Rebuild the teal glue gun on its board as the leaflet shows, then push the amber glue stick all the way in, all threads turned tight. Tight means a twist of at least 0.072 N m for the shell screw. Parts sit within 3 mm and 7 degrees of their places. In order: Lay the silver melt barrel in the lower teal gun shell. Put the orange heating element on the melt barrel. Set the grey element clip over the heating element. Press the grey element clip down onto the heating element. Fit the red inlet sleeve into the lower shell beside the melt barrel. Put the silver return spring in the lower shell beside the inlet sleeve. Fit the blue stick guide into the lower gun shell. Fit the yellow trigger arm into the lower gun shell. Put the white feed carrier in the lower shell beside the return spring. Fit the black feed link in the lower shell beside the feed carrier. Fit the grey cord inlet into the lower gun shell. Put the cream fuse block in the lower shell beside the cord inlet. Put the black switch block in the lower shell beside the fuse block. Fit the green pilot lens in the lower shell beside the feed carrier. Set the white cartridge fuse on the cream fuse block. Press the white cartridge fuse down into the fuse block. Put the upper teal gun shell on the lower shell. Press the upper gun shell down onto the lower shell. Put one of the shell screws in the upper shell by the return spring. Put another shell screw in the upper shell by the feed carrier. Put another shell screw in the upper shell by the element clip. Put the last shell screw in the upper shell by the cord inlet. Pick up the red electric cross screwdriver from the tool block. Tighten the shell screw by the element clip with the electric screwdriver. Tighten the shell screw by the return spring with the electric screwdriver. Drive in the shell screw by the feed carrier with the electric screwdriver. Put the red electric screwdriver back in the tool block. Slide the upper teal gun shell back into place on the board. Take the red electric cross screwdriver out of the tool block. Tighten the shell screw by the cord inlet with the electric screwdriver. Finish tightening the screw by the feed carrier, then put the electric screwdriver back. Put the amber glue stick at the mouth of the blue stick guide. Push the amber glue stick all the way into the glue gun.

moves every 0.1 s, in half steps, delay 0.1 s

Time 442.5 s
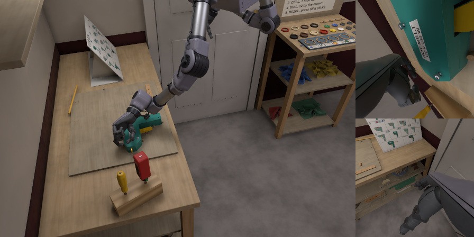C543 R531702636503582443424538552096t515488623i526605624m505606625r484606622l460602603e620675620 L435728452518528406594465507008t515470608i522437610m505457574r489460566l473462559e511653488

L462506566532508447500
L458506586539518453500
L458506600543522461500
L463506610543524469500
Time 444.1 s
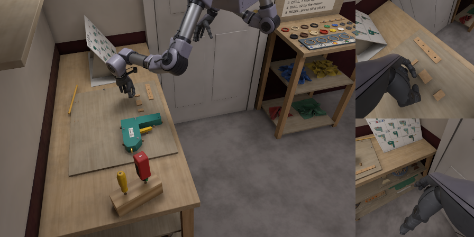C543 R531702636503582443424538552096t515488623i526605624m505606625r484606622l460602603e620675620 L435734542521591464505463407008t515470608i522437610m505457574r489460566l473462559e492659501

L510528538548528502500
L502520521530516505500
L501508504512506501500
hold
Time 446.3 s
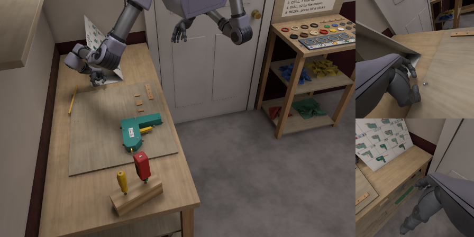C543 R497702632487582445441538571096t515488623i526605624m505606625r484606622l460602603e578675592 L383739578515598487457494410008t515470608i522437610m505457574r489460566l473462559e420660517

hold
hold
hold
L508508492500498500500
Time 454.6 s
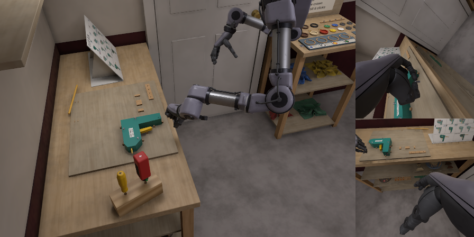C543 R556702576526582449409538516096t515488623i526605624m505606625r484606622l460602603e644675598 L487726483458591503515510402000t516464608i522445610m505457568r488459560l473462555e585663441

L445512561501508554500
L449514556501508548500
L459516547500506540500
L464522538501506535500
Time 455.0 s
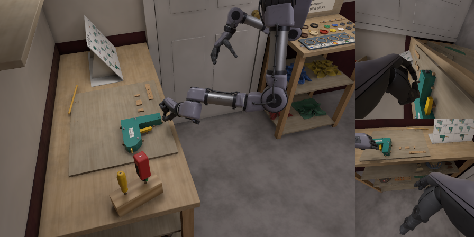C543 R556702577526582449409538516096t515488623i526605624m505606625r484606622l460602603e644675598 L474728497426567507504515401000t516464608i522445610m505457568r488459560l473462555e585673457

L474526527501504527500
L484518515500502516500
hold
hold
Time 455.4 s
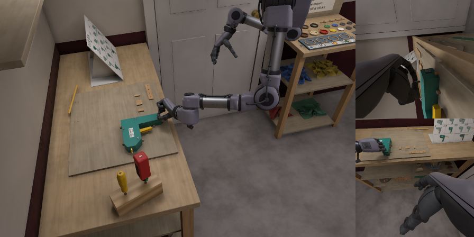C543 R556702576526582449409538516096t515488623i526605624m505606625r484606622l460602603e644675598 L467732503415551509499515401000t516464608i522445610m505457568r488459560l473462555e580676464

hold
L500504500
L500506500
L502504501
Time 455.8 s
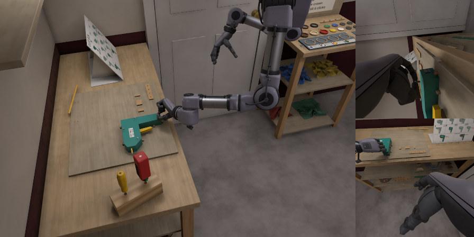C543 R556702576526582449409538516096t515488623i526605624m505606625r484606622l460602603e644675598 L467732503415551509499515401000t516464608i522445610m505457568r488459560l473462555e580676464

hold
hold
Li500503498
hold
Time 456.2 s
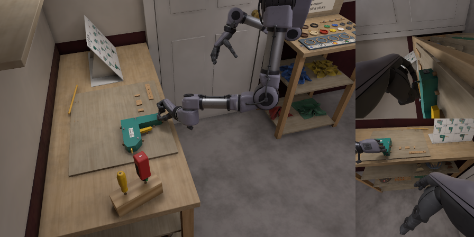C543 R556702576526582449409538516096t515488623i526605624m505606625r484606622l460602603e644675598 L468733503415551509499515401000t516464608i522445610m505457568r488459560l473462555e580676464

L498502499
L498504499
L498504499
L500504500
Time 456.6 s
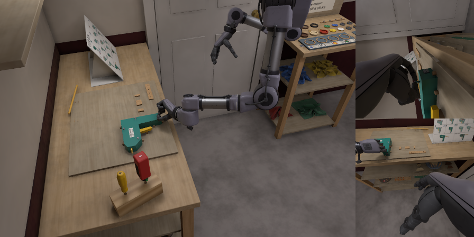C543 R556702576526582449409538516096t515488623i526605624m505606625r484606622l460602603e644675598 L467733503415551509499515401000t515464608i522446609m505457568r488459560l473462555e580676464

hold
L500502500
L500502500
L500502500
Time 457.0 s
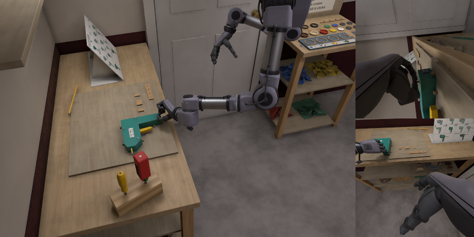C543 R556702576526582449409538516096t515488623i526605624m505606625r484606622l460602603e644675598 L467734503415551509499515401000t515464608i522446609m505457568r488459560l473462555e580676464

L500502500
L500502500
L500502500
hold
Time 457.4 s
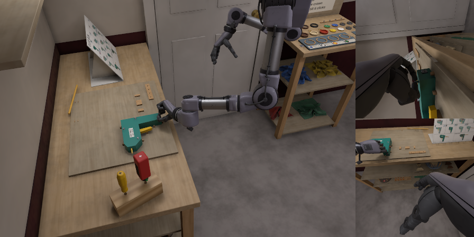C543 R556702576526582449409538516096t515488623i526605624m505606625r484606622l460602603e644675598 L468734503415551509499515401000t515464608i522446609m505457568r488459560l473462555e580676464

hold
Lt500498499i500502499
Lt500499500i500501500
Lt500501500i500499500
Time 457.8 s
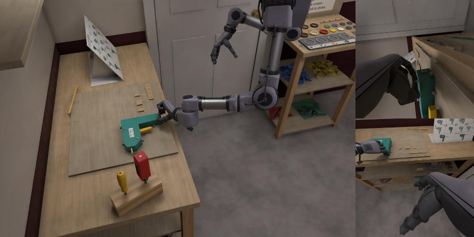C543 R556702576526582449409538516096t515488623i526605624m505606625r484606622l460602603e644675598 L468734503415551509499515401000t515464608i522446609m505457568r488459560l473462555e579676464

hold
Lt500502500i500499500
Lt500502500i500499500
Lt500503500i500497500
Lt500504500i500496500
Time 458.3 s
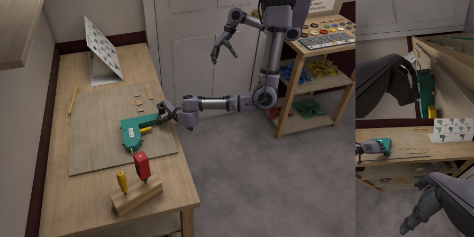C543 R556702576526582449409538516096t515488623i526605624m505606625r484606622l460602603e644675598 L468734503415551509499515401000t515466608i522444610m505457568r488459560l473462555e579676464

Lt500502500i500495500m500500502r500500502l500500501
Lt500501500m500500504r500501504l500501503
Lm500500504r500501504l500501503
Lm500500503r500501503
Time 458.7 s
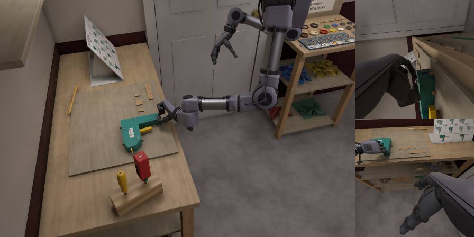C543 R556702576526582449409538516096t515488623i526605624m505606625r484606622l460602603e644675598 L467734503415551509499515401006t515469608i522439610m505457570r489459562l473462557e579676464

Lm500500502r500500502l500500501
Ll500500501
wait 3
L503492500
L506482500
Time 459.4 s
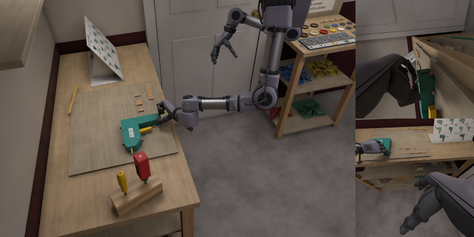C543 R556702576526582449409538516096t515488623i526605624m505606625r484606622l460602603e644675598 L467734503415551509499515401006t515469608i522438610m505457574r489460566l473462559e579676464

L508472499
L511468499
L508478499
hold
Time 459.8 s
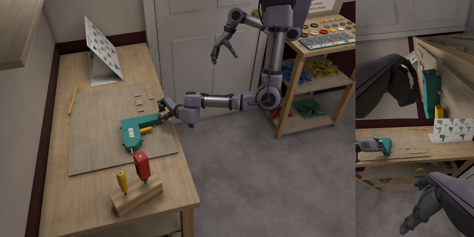C543 R556702576526582449409538516096t515488623i526605624m505606625r484606622l460602603e644675598 L469729503415551509499515401006t515469608i522438610m505457574r489460566l473462559e583676462

hold
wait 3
Lt500501501i500498502m500500501
Lt500507508i501490510m500499512r500501505l500500501
Lt499523515i502474516m500489532r500499525l501503515
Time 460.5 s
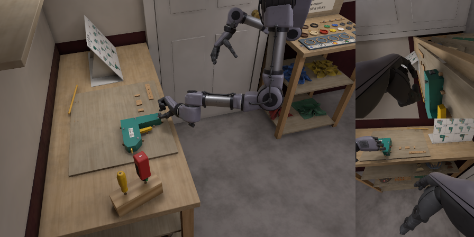C543 R556702576526582449409538516096t515488623i526605624m505606625r484606622l460602603e644675598 L470728503415551509499515401006t515469608i522438610m505457574r489460566l473462559e584675462

Lt500534514i503464512m500461546r499473550l499490539
Lt500533506i503470503m500441536r496446548l492457546
Lm500457516r495438526l487436526
Lt501509498i501495498m500475501r497465505l490452504
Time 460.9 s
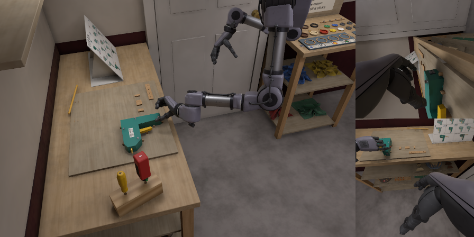C543 R556702576526582449409538516096t515488623i526605624m505606625r484606622l460602603e644675598 L470728503415551509499515401078t515503625i525400626m505420624r488435617l471450601e583675462

Lm500490499r498483498l495477494
Ll498491496
L501486496501500496500t500494501i500501500m500506500r500501499l503514504
L499454489502500491500t500490501i500504500m500511500r501508500l501507503
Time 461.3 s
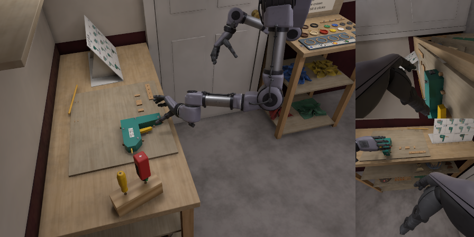C543 R556702576526582449409538516096t515488623i526605624m505606625r484606622l460602603e644675598 L470728503415551509499515401096t515512623i526399626m505394625r484395622l461400604e583675462

L497432476505498485500t499488501i499506499m500512500r501510500l501504502
L495428464507494477500t499489500i500505498m500511500r501510500l500500501
L492434454508490470500t500489500m500511500r501510500l501506502
L490440447507486464500t500495500i500504499m500505500r501510500l502509502
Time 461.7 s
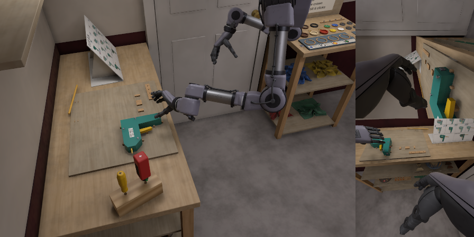C543 R556702576526582449409538516096t515488623i526605624m505606625r484606622l460602603e644675598 L469716498421560509502518402075t515498624i525408626m505408625r485406622l462408608e584671453

L491444440510480458500t500495500i499506500m500504500r500505500
L491448434510476455500i499506500r500504500
L489450427509470453500t500499500i500501500m500501500
L486454422508464451500t500496500i500502500m500502500
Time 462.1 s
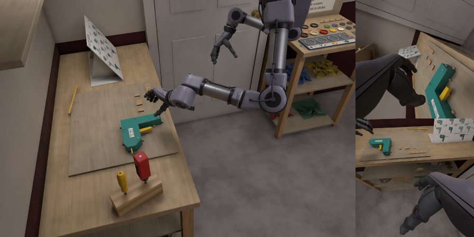C543 R556702576526582449409538516096t515488623i526605624m505606625r484606622l460602603e644675598 L468705485441581504521521405061t515491624i524414625m505415625r486415622l464417610e578660438

L487460420506460453500t500501500i500501500m500500501
L488464419505456454500t500496500i500504500m500501500
L488468419504452459500t500501500i500502500
L487470420503446463500
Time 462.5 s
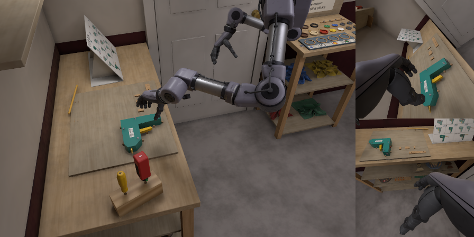C543 R556702576526582449409538516096t515488623i526605624m505606625r484606622l460602603e644675598 L467697468472596496553512416059t515490624i524416625m505416626r486417622l464417610e569644426

L489474421502444467500t500501500
L490478423501444472500
L490480423500442476500
L490482426500438482500
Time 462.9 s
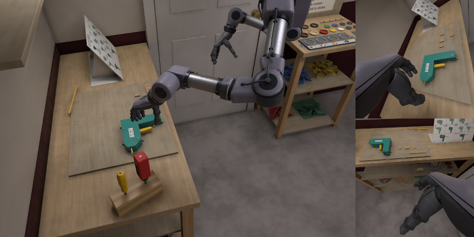C543 R556702576526582449409538516096t515488623i526605624m505606625r484606622l460602603e644675598 L466691450500600493584496445058t515490624i524417625m505417625r486417622l464417610e564634421

L492484424499436486500
L493484423497436492500
L493488425497438497500
L495490427496436502500
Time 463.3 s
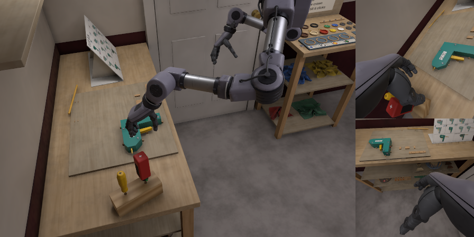C543 R556702576526582449409538516096t515488623i526605624m505606625r484606622l460602603e644675598 L464687433514599496598486489058t515490624i524417625m505417625r486417622l464417610e563629419

L498492429498438506500
L497494426496436510500
L498500429497438516500
L498510438497444519500
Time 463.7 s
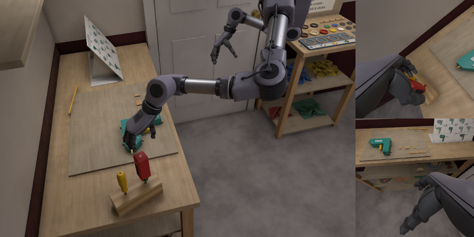C543 R556702576526582449409538516096t515488623i526605624m505606625r484606622l460602603e644675598 L464685417511599500593490536058t515490624i524417625m505417625r486417622l464417610e563625417

L499512452497458516500
L498508475498478509500
L500502494
hold
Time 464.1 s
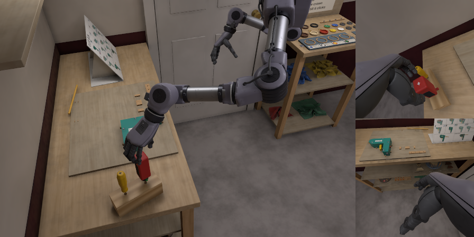C543 R556702576526582449409538516096t515488623i526605624m505606625r484606622l460602603e644675598 L463687407500600500578500562058t515490624i524417625m505417625r486417622l464417610e565628418

L502502501500500500500
hold
L498506499500504500500
L495518490500514500500
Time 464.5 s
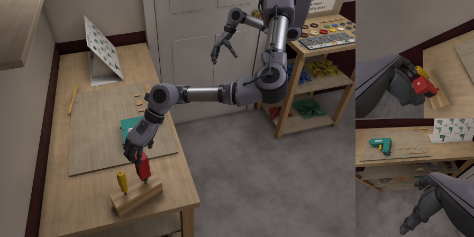C543 R556702576526582449409538516096t515488623i526605624m505606625r484606622l460602603e644675598 L463687407500600500578500563058t515490624i524417625m505417625r486417622l464417610e565628418

L496536489500518500500
L498550493
L499558502
L499562502
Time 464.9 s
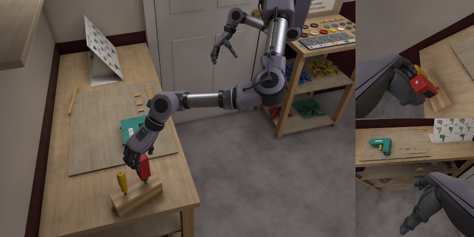C543 R556702576526582449409538516096t515488623i526605624m505606625r484606622l460602603e644675598 L462694405500600500583500555058t515490624i524417625m505417625r486417622l464417610e565635421

L500554500
L500538500
L500522500
L500510500
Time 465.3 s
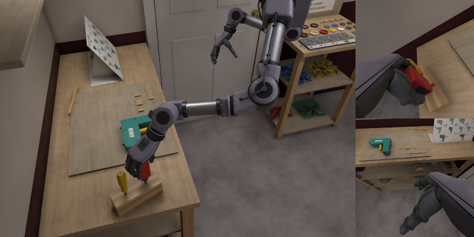C543 R556702576526582449409538516096t515488623i526605624m505606625r484606622l460602603e644675598 L462705406500600500583500555058t515490624i524417625m505417625r486417622l464417610e564646428

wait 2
L500500500
Lt500499500i500502500m500501500r500501500
Lt500495500i500505500m500505500r500505500l501503500
Li499505500
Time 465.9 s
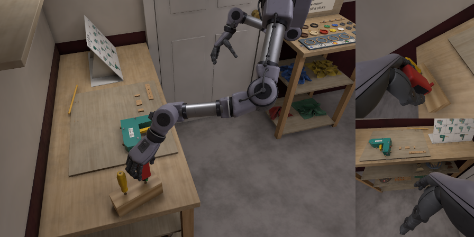C543 R556702576526582449409538516096t515488623i526605624m505606625r484606622l460602603e644675598 L462706406500600500583500555057t515490624i524417625m505417625r486417622l464417610e564647429

Lt500496500i500505500m500505500r500505500
Lt500496500i500505500m500505500r500505500l501502499
Lt500496500i500505500m500505500r500505500l501503499
Lt500496500i500505500m500505500r500505500l501503500
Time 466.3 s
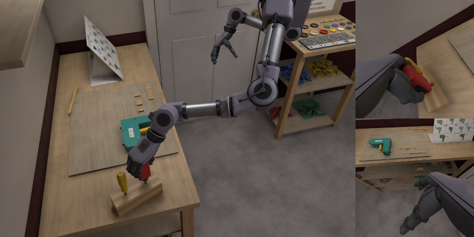C543 R556702576526582449409538516096t515488623i526605624m505606625r484606622l460602603e644675598 L462706406500600500583500555045t515484624i523424625m505424625r487423622l465420610e564647429

Lt500496500i500504500m500505500r500505500l501505500
Lt500500499i500499500m500501500r500505500l501506500
Lt502478495i499510498m500505498l501507500
Lt505455482i498523493m500511496
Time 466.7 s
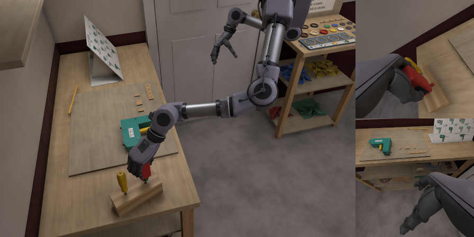C543 R556702576526582449409538516096t515488623i526605624m505606625r484606622l460602603e644675598 L462706406500600500583500555040t515482624i523427625m505427626r487430622l466427609e564647429

Lt508442467i497533487m500518493
Lt508445468i497534487m500520493
Lt509445467i497536485m500523492r500503500l501502500
hold
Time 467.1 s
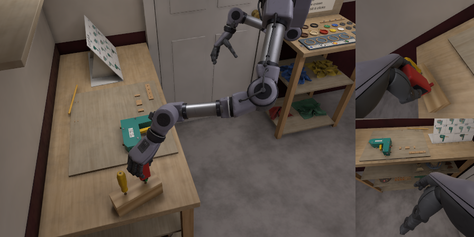C543 R556702576526582449409538516096t515488623i526605624m505606625r484606622l460602603e644675598 L462706406500600500583500555035t512476623i523427625m505425625r487431622l467431609e564648429

Lt512446468i497537485m500525491
hold
L500498500
L500486500t514446467l500501500
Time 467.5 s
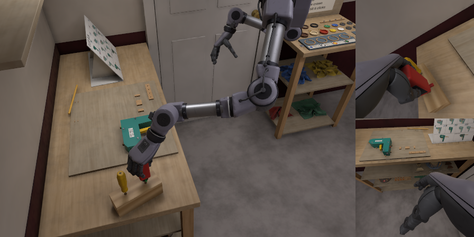C543 R556702576526582449409538516096t515488623i526605624m505606625r484606622l460602603e644675598 L462706406500600500583500555035t511476623i523427625m505425626r488434622l468433609e564647429

L500470500
L498448499
L500434497
L498424499
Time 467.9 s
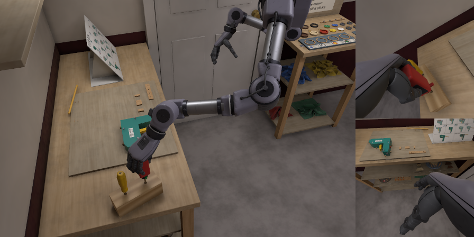C543 R556702577526582449409538516096t515488623i526605624m505606625r484606622l460602603e644675598 L462701406500600500583500555035t513476624i523427625m505425626r488434622l468433609e565643426

L498426499
L499452502
L500482500
hold
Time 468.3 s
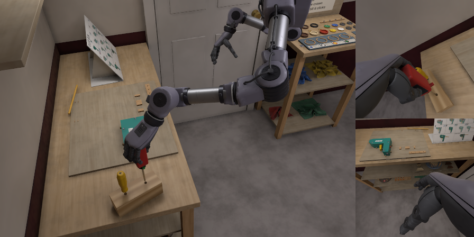C543 R556702576526582449409538516096t515488623i526605624m505606625r484606622l460602603e644675598 L462687405500600500583500555035t514476624i523427625m505425626r488434622l468434609e565625417

hold
hold
hold
L497498500
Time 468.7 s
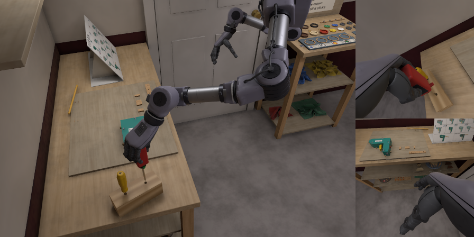C543 R556702576526582449409538516096t515488623i526605624m505606625r484606622l460602603e644675598 L462687406500600500583500555035t514476624i523427625m505425626r488434622l468434609e565624417

hold
hold
hold
L493484526
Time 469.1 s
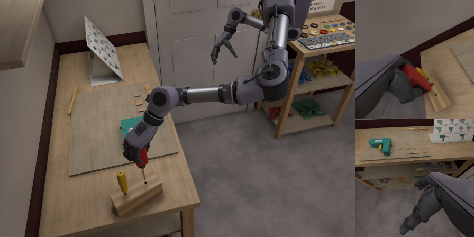C543 R556702576526582449409538516096t515488623i526605624m505606625r484606622l460602603e644675598 L462687406500600500583500555035t514476624i523427625m505425626r488434622l468434609e565625417

L486472556t512446467m500524490
L479474585500498500500
L478482605
L475488618502498501500
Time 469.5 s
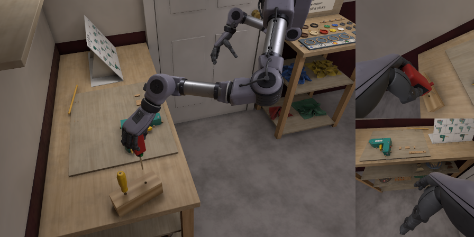C543 R556702576526582449409538516096t515488623i526605624m505606625r484606622l460602603e644675598 L459683419500600500583500556035t517476624i523426625m505426625r488434622l468434609e563634421

L474494615500496500500
L474498615500496500500
L473504617
L474510612500498500500
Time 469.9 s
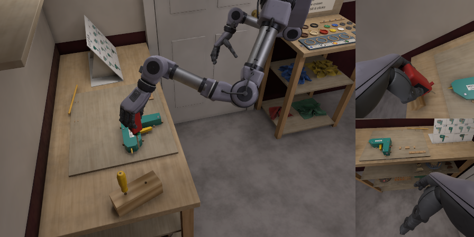C543 R556702576526582449409538516096t515488623i526605624m505606625r484606622l460602603e644675598 L454682444499600500581500558035t518476624i523426625m505427625r488434622l468434609e553658445

L477514607
L481520586500498500500
L486526562
L492518533
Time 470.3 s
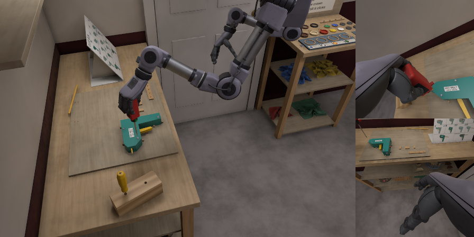C543 R556702577526582449409538516096t515488623i526605624m505606625r484606622l460602603e644675598 L449686465500600500580500560035t518476624i523426625m505427625r488434622l468434609e544669472

L496504510t507445467i497538484
L498498499
hold
L500502500
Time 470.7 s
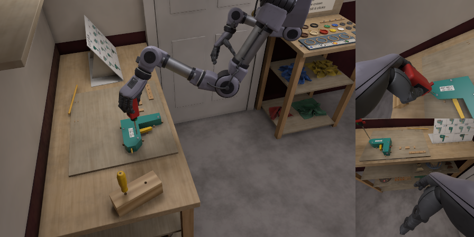C543 R556702576526582449409538516096t515488623i526605624m505606625r484606622l460602603e644675598 L448687468500600500580500560035t517476624i523426625m505427625r488434622l468434609e544670478

L499514502
L499524502
L500518503
Lt507445468
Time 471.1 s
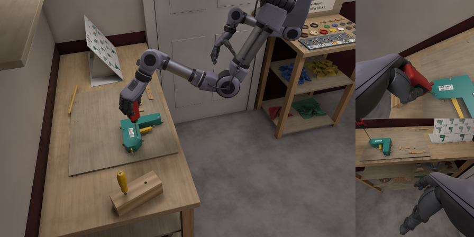C543 R556702577526582449409538516096t515488623i526605624m505606625r484606622l460602603e644675598 L448691468500600500580500559035t517476624i523426625m505427625r488434622l468434609e545671478

hold
hold
hold
L498498499
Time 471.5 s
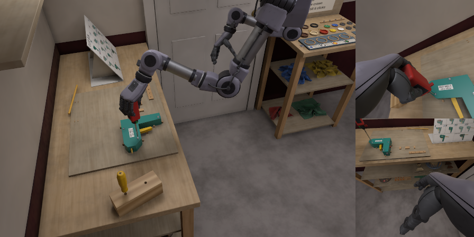C543 R556702576526582449409538516096t515488623i526605624m505606625r484606622l460602603e644675598 L448691468500600500580500560035t514476624i523427625m505426625r488434622l468434609e545671479

L497504500
L497510500
L497512500
L498510499
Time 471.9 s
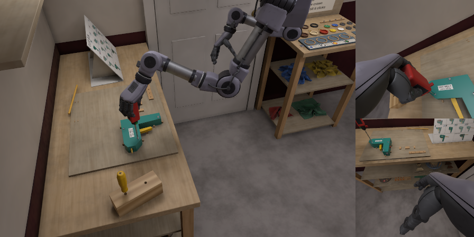C543 R556702576526582449409538516096t515488623i526605624m505606625r484606622l460602603e644675598 L448693468500600500580500560035t514476624i523427625m505426625r488434622l468434609e545671479

L500510500
L502512501
hold
L503510500
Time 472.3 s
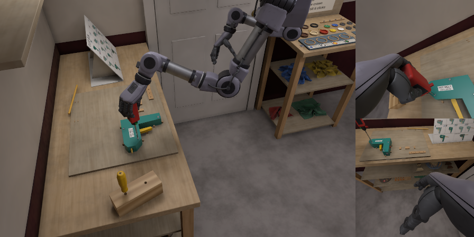C543 R556702576526582449409538516096t515488623i526605624m505606625r484606622l460602603e644675598 L447694468499600500580500560035t514476624i523427625m505426625r488434622l468434609e545671479

hold
hold
hold
hold
